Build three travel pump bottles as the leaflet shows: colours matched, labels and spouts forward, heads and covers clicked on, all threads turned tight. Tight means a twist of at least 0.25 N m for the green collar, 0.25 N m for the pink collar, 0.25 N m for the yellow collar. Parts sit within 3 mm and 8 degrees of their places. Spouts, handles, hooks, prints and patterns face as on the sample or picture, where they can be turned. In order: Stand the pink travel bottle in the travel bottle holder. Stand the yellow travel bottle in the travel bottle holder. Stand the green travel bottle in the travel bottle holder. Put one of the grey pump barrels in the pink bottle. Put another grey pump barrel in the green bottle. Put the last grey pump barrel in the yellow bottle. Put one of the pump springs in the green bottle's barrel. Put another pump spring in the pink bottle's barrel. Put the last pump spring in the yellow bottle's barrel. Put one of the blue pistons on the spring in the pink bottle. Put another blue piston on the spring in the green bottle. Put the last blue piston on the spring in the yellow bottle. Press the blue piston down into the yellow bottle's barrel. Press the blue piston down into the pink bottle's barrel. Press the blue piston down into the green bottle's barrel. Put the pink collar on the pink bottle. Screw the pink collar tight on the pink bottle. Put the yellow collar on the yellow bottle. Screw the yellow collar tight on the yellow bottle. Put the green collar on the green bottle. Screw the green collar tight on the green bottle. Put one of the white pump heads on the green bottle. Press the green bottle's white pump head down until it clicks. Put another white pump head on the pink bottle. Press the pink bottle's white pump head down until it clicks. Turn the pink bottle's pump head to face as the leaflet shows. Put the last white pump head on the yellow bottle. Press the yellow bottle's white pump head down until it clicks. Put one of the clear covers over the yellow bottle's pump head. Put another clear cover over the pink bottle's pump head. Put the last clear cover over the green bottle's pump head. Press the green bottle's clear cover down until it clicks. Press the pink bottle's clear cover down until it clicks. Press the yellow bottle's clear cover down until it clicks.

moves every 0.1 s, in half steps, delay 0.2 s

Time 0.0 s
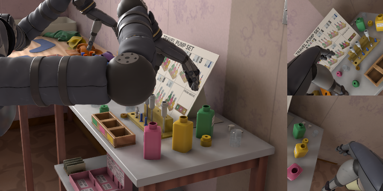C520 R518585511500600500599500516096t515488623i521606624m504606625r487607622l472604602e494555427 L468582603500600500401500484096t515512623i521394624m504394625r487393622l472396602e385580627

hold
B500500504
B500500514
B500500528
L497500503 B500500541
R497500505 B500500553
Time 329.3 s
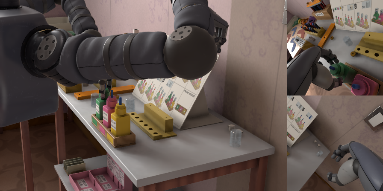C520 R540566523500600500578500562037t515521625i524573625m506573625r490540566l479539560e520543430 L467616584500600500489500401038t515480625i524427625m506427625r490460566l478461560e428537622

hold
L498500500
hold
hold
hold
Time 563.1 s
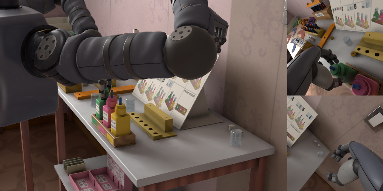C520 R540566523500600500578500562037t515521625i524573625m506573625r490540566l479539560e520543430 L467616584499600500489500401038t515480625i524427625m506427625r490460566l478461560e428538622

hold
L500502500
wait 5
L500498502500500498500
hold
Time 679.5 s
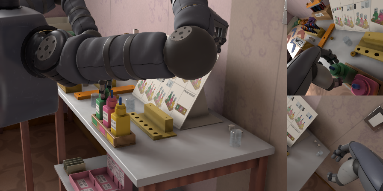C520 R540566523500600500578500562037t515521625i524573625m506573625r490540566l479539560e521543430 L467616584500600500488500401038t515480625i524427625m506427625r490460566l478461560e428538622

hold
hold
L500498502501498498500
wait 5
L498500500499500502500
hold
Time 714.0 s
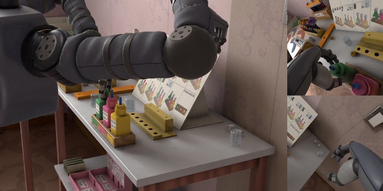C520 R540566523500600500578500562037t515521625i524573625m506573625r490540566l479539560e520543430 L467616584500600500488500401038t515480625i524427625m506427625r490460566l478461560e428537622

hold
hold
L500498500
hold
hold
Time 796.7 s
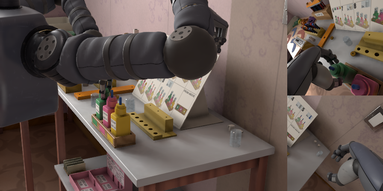C520 R540566523500600500578500562037t515521625i524573625m506573625r490540566l479539560e520543430 L467616584499600500489500401038t515480625i524427625m506427625r490460566l478461560e428538622

hold
hold
hold
L499500502
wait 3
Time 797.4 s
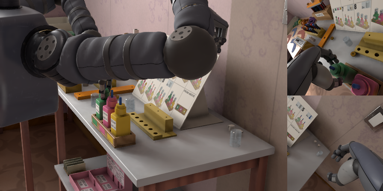C520 R540566523500600500578500562037t515521625i524573625m506573625r490540566l479539560e520543430 L467616584500600500489500401038t515480625i524427625m506427625r490460566l478461560e428538622

hold
hold
L502500500498502500500
hold
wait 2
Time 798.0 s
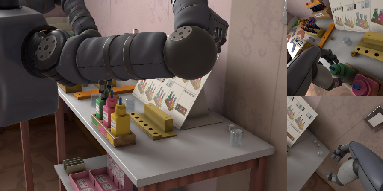C520 R540566523500600500578500562037t515521625i524573625m506573625r490540566l479539560e520543430 L467616584500600500488500401038t515480625i524427625m506427625r490460566l478461560e427538622

hold
hold
L498500500500498500500
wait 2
L500500500502500500500
hold
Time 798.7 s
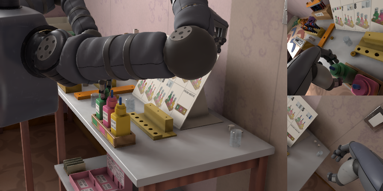C520 R540566523500600500578500562037t515521625i524573625m506573625r490540566l479539560e520543430 L467616584500600499489499401038t515480625i524427625m506427625r490460566l478461560e427538623

hold
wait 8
L500498498
hold
L500500500
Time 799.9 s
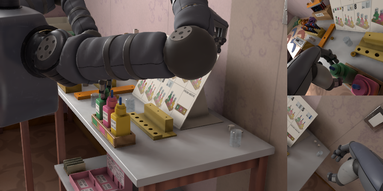C520 R540566523500600500578500562037t515521625i524573625m506573625r490540566l479539560e520543430 L467616584500600500489500401038t515480625i524427625m506427625r490460566l478461560e428538622

hold
hold
L500500500
hold
L500500500498500500500
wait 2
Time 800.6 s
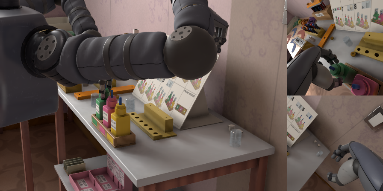C520 R540566523500600500578500562037t515521625i524573625m506573625r490540566l479539560e520543430 L467616584500600500489500401038t515480625i524427625m506427625r490460566l478461560e428538622

hold
hold
hold
L499500502
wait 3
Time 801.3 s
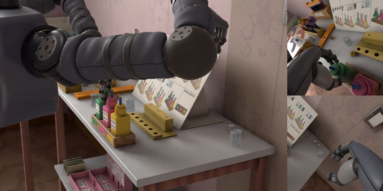C520 R540566523500600500578500562037t515521625i524573625m506573625r490540566l479539560e520543430 L467616584500600499489499401038t515480625i524427625m506427625r490460566l478461560e427538623

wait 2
L500500500502502500500
L500500498e504490493
Le503492495
hold
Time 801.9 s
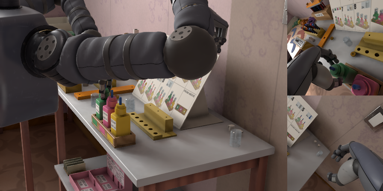C520 R540566523500600500578500562037t515521625i524573625m506573625r490540566l479539560e520543430 L467616584500600500488500401038t515480625i524427625m506427625r490460566l478461560e427538623

hold
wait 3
L500498500500498500500
hold
hold
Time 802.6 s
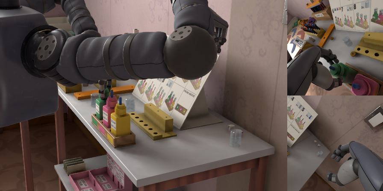C520 R540566523500600500578500562037t515521625i524573625m506573625r490540566l479539560e520543430 L467616584500600500488500401038t515480625i524427625m506427625r490460566l478461560e428537622

L500500502
hold
L500500500
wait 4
L500502498498500500500
hold
hold
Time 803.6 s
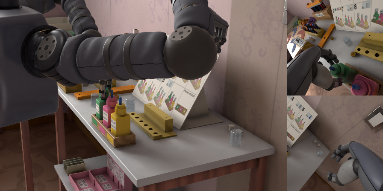C520 R540566523500600500578500562037t515521625i524573625m506573625r490540566l479539560e520543430 L467616584500600500489500401038t515480625i524427625m506427625r490460566l478461560e428537622

hold
hold
hold
L498498500
L499498502502500500500
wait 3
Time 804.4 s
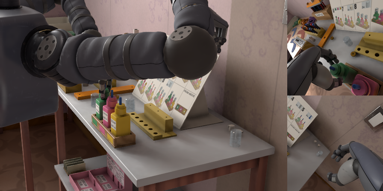C520 R540566523500600500578500562037t515521625i524573625m506573625r490540566l479539560e520543430 L467616584500600500489500401038t515480625i524427625m506427625r490460566l478461560e428537622

hold
hold
hold
L500500498
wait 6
L500500500498502499500
hold
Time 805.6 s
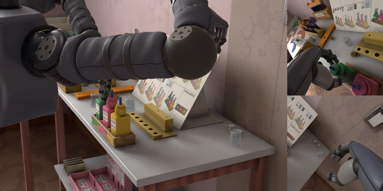C520 R540566523500600500578500562037t515521625i524573625m506573625r490540566l479539560e520543430 L467616584500600500489500401038t515480625i524427625m506427625r490460566l478461560e428537622

L499500502500500500500
hold
L500500500
hold
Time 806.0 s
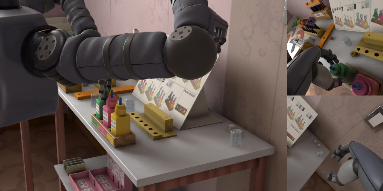C520 R540566523500600500578500562037t515521625i524573625m506573625r490540566l479539560e520543430 L467616584500600500488500401038t515480625i524427625m506427625r490460566l478461560e427537622

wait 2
L500500500
L501500498
hold
L500500500
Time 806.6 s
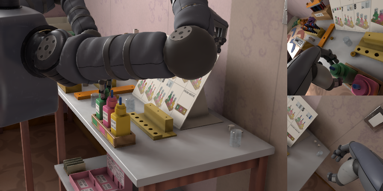C520 R540566523500600500578500562037t515521625i524573625m506573625r490540566l479539560e520543430 L467616584500600500488500401038t515480625i524427625m506427625r490460566l478461560e427537622

hold
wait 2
L500500500500498500500
hold
L498500500
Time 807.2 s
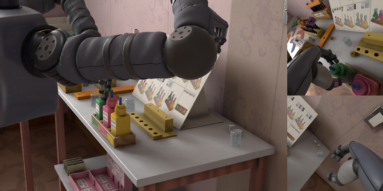C520 R540566523500600500578500562037t515521625i524573625m506573625r490540566l479539560e520543430 L467616584500600500488500401038t515480625i524427625m506427625r490460566l478461560e427537622

L498500500500500502500
hold
hold
hold
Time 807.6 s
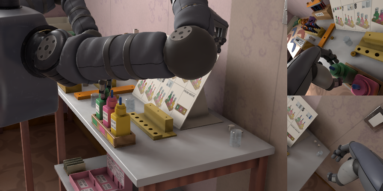C520 R540566523500600500578500562037t515521625i524573625m506573625r490540566l479539560e520543430 L467616584499600500489500401038t515480625i524427625m506427625r490460566l478461560e428538622

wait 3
L500498500501502498500
hold
L498500500500500500500
hold
hold
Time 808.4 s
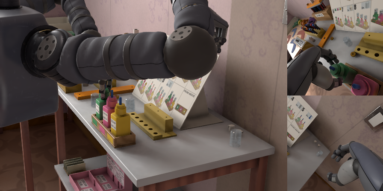C520 R540566523500600500578500562037t515521625i524573625m506573625r490540566l479539560e520543430 L467616584500600500488501401038t515480625i524427625m506427625r490460566l478461560e428537622

hold
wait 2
L500500500498498500500
hold
L500500500500500500500
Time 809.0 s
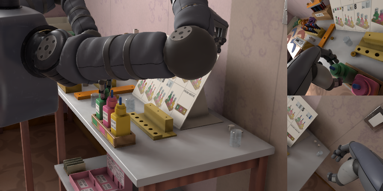C520 R540566523500600500578500562037t515521625i524573625m506573625r490540566l479539560e520543430 L467616584500600500489500401038t515480625i524427625m506427625r490460566l478461560e428537622

hold
hold
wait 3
L500500500500502500500
hold
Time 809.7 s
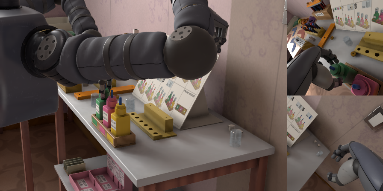C520 R540566523500600500578500562037t515521625i524573625m506573625r490540566l479539560e520543430 L467616584500600500489500401038t515480625i524427625m506427625r490460566l478461560e428538622

hold
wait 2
L500500500502500500500
hold
hold
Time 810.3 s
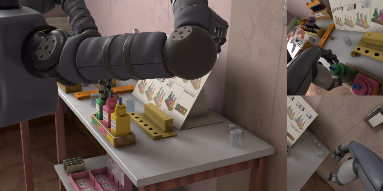C520 R540566523500600500578500562037t515521625i524573625m506573625r490540566l479539560e520543430 L467616584500600500488500401038t515480625i524427625m506427625r490460566l478461560e427538622

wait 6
L500498500
L500498500498498500500
hold
hold
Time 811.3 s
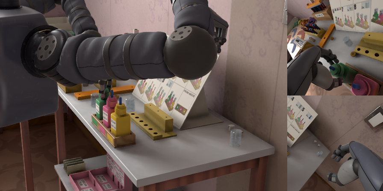C520 R540566523500600500578500562037t515521625i524573625m506573625r490540566l479539560e520543430 L467616584500600500488500401038t515480625i524427625m506427625r490460566l478461560e428537622

hold
hold
hold
L500502500
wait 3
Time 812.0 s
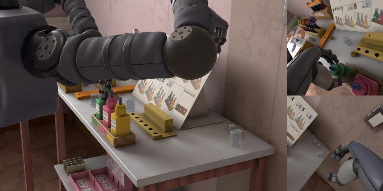C520 R540566523500600500578500562037t515521625i524573625m506573625r490540566l479539560e520543430 L467616584500600500489500401038t515480625i524427625m506427625r490460566l478461560e428538622

hold
hold
L498500500500502500500
L498498500
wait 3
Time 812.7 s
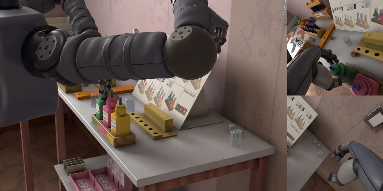C520 R540566523500600500578500562037t515521625i524573625m506573625r490540566l479539560e520543430 L467616584500600500488500401038t515480625i524427625m506427625r490460566l478461560e427538622

hold
hold
hold
L500502500
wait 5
L500498500501500498500
hold
hold
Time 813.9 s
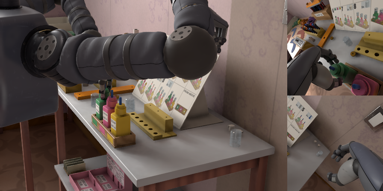C520 R540566523500600500578500562037t515521625i524573625m506573625r490540566l479539560e520543430 L467616584500600500488500401038t515480625i524427625m506427625r490460566l478461560e428538622

hold
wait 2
L500500500499498502500
hold
hold
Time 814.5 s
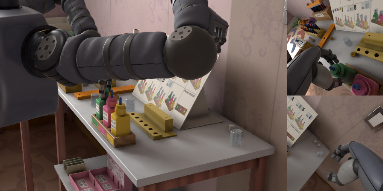C520 R540566523500600500578500562037t515521625i524573625m506573625r490540566l479539560e520543430 L467616584501600500488500401038t515480625i524427625m506427625r490460566l478461560e428538622

hold
hold
hold
L498500499
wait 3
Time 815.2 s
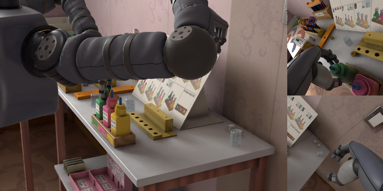C520 R540566523500600500578500562037t515521625i524573625m506573625r490540566l479539560e520543430 L467616584500600500489500401038t515480625i524427625m506427625r490460566l478461560e428538622

hold
hold
L500500502
L500500502500502500500
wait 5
L500500500501500498500
hold
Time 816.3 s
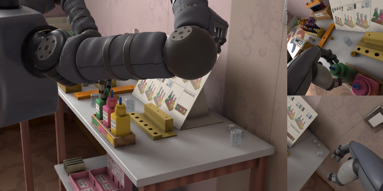C520 R540566523500600500578500562037t515521625i524573625m506573625r490540566l479539560e520543430 L467616584500600500488500401038t515480625i524427625m506427625r490460566l478461560e427538622

L500500500500500500500
hold
hold
hold
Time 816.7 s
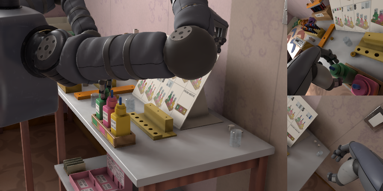C520 R540566523500600500578500562037t515521625i524573625m506573625r490540566l479539560e520543430 L467616584500600500488500401038t515480625i524427625m506427625r490460566l478461560e428538622

hold
hold
L500500500500498500500
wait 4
L498498499500500502500
hold
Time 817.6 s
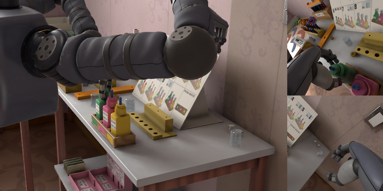C520 R540566523500600500578500562037t515521625i524573625m506573625r490540566l479539560e520543430 L467616584500600500489500401038t515480625i524427625m506427625r490460566l478461560e428538622

hold
L500500500
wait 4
L500500500498502500500
hold
hold
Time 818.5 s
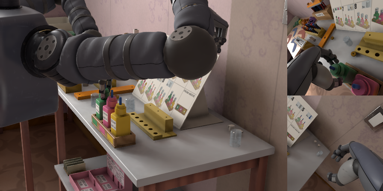C520 R540566523500600500578500562037t515521625i524573625m506573625r490540566l479539560e520543430 L467616584499600500489500401038t515480625i524427625m506427625r490460566l478461560e428538622

L500500500500500498500
hold
L500502502
L499502502502500500500
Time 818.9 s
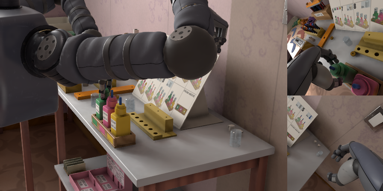C520 R540566523500600500578500562037t515521625i524573625m506573625r490540566l479539560e520543430 L467616584500600499488499401038t515480625i524427625m506427625r490460566l478461560e427538622

hold
hold
hold
hold
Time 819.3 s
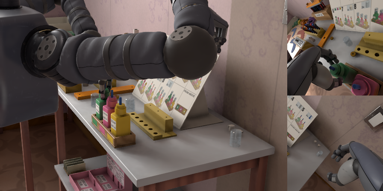C520 R540566523500600500578500562037t515521625i524573625m506573625r490540566l479539560e520543430 L467616584500600500488500401038t515480625i524427625m506427625r490460566l478461560e427538622

hold
L502498500
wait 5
L498500499
L498500499498498500500
hold
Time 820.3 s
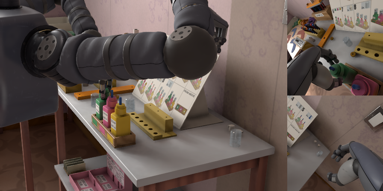C520 R540566523500600500578500562037t515521625i524573625m506573625r490540566l479539560e520543430 L467616584500600500488500401038t515480625i524427625m506427625r490460566l478461560e428538622

hold
hold
hold
L500500500502500500500
L500500500502502500500
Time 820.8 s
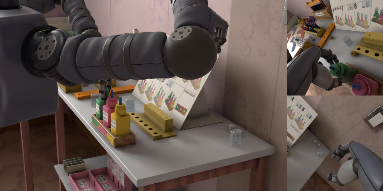C520 R540566523500600500578500562037t515521625i524573625m506573625r490540566l479539560e520543430 L467616584500600499489499401038t515480625i524427625m506427625r490460566l478461560e427538622

hold
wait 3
L500500502
hold
hold
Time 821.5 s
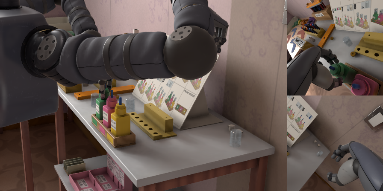C520 R540566523500600500578500562037t515521625i524573625m506573625r490540566l479539560e520543430 L467616584500600500488500401038t515480625i524427625m506427625r490460566l478461560e428538622

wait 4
L498498499500498502500
hold
L500500500500500500500
hold
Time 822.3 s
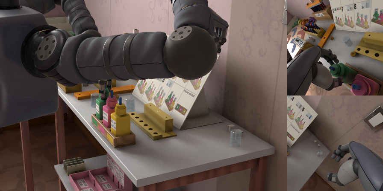C520 R540566523500600500578500562037t515521625i524573625m506573625r490540566l479539560e520543430 L467616584500600500489500401038t515480625i524427625m506427625r490460566l478461560e428538622

hold
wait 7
L500500500500500498500
hold
hold
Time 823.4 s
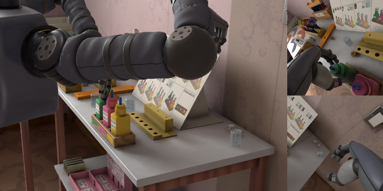C520 R540566523500600500578500562037t515521625i524573625m506573625r490540566l479539560e520543430 L467616584500600500489500401038t515480625i524427625m506427625r490460566l478461560e428538622

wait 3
L500500500498502500500
hold
L500500500500500500500
hold
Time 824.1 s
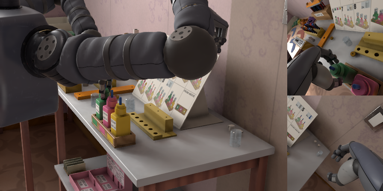C520 R540566523500600500578500562037t515521625i524573625m506573625r490540566l479539560e520543430 L467616584500600499488499401038t515480625i524427625m506427625r490460566l478461560e427538623

hold
hold
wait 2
L500500498502500501500
hold
